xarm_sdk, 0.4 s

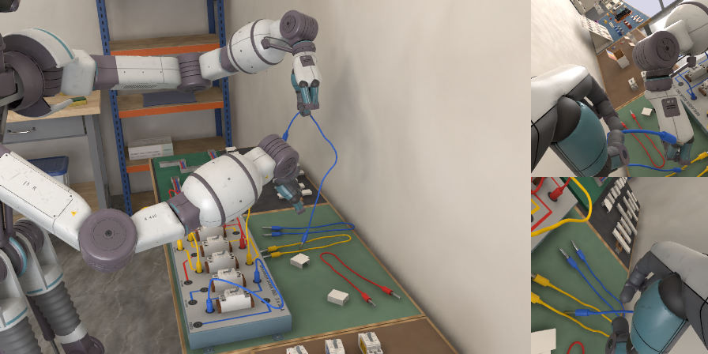R 727 240 156, 39 20 -90, -37 93 4, 11, tips 24 36 133, 26 81 135, 9 54 92. L 732 309 399, 1 -4 -100, -47 88 -4, 0, tips 25 -50 132, 28 -64 134, 9 -56 79. Base. Camera 1005 -1167 843, -24 89 -38, 97 24 -4
right.set_servo_cartesian([727.0, 240.1, 156.5, 177.5, 26.1, -159.1])
right.set_gripper_position(80)
right.move_thumb(24.1, 36.1, 132.9)
right.move_index(26.2, 81.1, 134.8)
right.move_middle(8.7, 54.2, 92.5)
left.set_servo_cartesian([731.9, 308.5, 399.4, -177.8, -0.6, -151.9])
left.set_gripper_position(0)
left.move_thumb(24.8, -50.1, 132.0)
left.move_index(28.2, -64.1, 134.0)
left.move_middle(8.8, -56.2, 78.6)
base.move(0.0, 0.0, 0.0)

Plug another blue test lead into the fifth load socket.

right.set_servo_cartesian([726.8, 272.6, 102.2, 177.6, 26.5, -159.1])
right.move_thumb(24.1, 36.3, 132.9)
right.move_index(26.1, 81.7, 134.3)
right.move_middle(8.7, 54.0, 92.1)
left.set_servo_cartesian([752.7, 323.4, 388.3, -177.7, -0.3, -151.8])
left.set_gripper_position(3)
left.move_thumb(28.0, -69.8, 120.2)
left.move_index(32.2, -45.4, 121.0)
left.move_middle(8.8, -56.4, 78.6)
base.move(0.1, 0.0, 0.0)
